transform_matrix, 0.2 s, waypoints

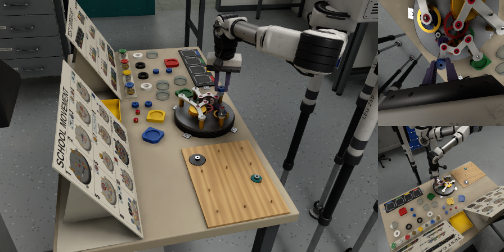R 544 -80 92, -2 0 -100, 95 -33 -1, 22. Base. Camera 920 882 702, -21 -77 -61, -97 24 4
matrix: 0.325 0.946 -0.016 0.544 0.946 -0.325 -0.002 -0.080 -0.007 -0.015 -1.000 0.092; gripper: 0.022
base: 0.000 0.000 0.000

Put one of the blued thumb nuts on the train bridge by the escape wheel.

matrix: 0.423 0.906 -0.009 0.544 0.906 -0.424 -0.008 -0.079 -0.011 -0.004 -1.000 0.090; gripper: 0.000
